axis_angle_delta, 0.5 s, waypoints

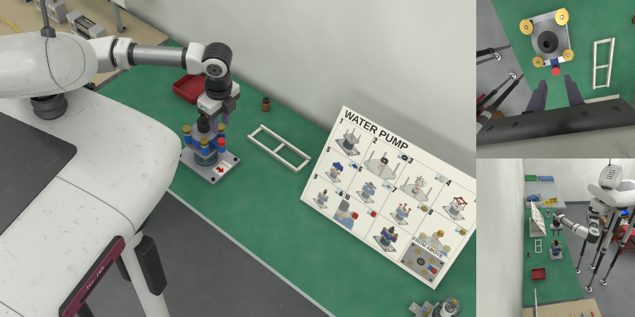R 606 -45 203, 0 0 -100, 97 -23 0, 33. Base. Camera -206 -543 1250, 55 30 -78, 47 -88 -1

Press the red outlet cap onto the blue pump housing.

position: -2.8 0.3 6.5; rotation: 0.42 0.80 -0.42 0.2; gripper: 8.0
base: -0.1 0.0 0.0
